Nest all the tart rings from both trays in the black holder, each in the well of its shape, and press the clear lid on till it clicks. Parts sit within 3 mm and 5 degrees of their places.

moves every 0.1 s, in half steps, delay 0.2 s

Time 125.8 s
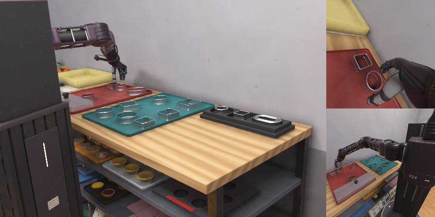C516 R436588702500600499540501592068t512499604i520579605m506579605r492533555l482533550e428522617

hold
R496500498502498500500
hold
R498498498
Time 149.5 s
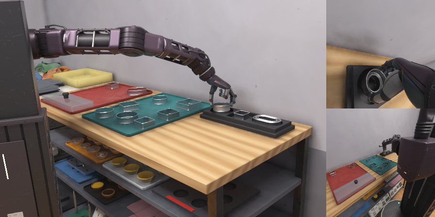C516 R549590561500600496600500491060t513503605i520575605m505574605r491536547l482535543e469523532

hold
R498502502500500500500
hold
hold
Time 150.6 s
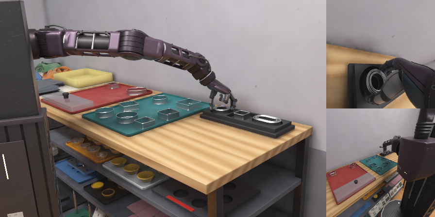C516 R549590561500600498600500491069t512498604i520579605m505579605r491536547l482535543e469524532

R453444548500496500500r500499504l501498505
R436466571500492500500l500500503
R426484582502492500500i500499500r500499503l500500502
R421498588502492500500l500500501e502494506
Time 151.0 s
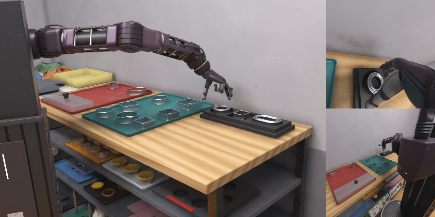C516 R540581571500600498600500494081t513492604i520587605m505586605r491535552l482533547e468517528

R419498588502492500500r500499503l500500501e503500510
R421500586500492500500l500500501
R419498586500492502500l500500501
R419500586500492502500r500500501
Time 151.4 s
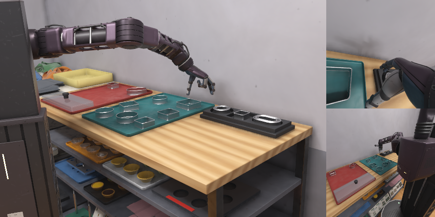C516 R525581587501600499600499499081t513492604i520586605m505586605r491533555l481534548e468515530

R419500588502492502500l501500501
R421498586502492500500
R421498586500492500500e511482563
R421498586500492500500e508468573
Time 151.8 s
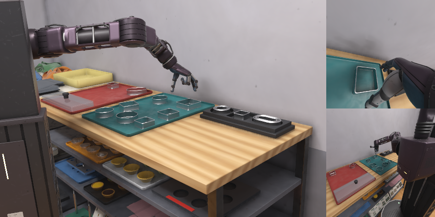C516 R512581602500600500600500504081t513492604i520586605m505586605r491533555l482533549e471515538

R419502586500492500500l500499501e506470582
R421502584500492500500e504486578
R426508580500492500500e500492580
R447524557500494502500e499502564
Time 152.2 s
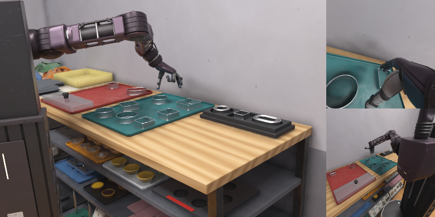C516 R495581620501600500600499510081t513492604i520586605m505586605r491533555l482533550e472511552

R468540532500496502500
R487528513
R494514504
hold
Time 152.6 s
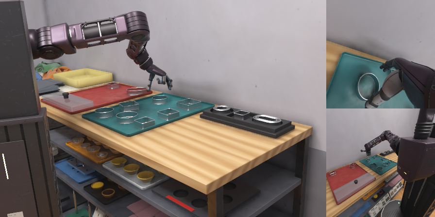C516 R489587626500600500599500512081t513492604i520586605m505586605r491533555l482533550e472512562

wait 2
R500498500
hold
R500510500
R500528498
R500542498500500498500
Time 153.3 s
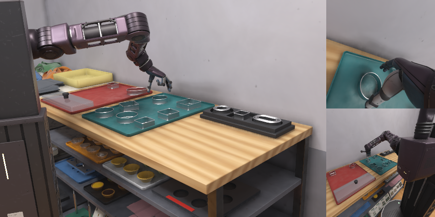C516 R489587626500600500599500512081t513492604i520586605m505586605r491533555l482533550e472512562

R500540498
R498528500
R498514500
hold
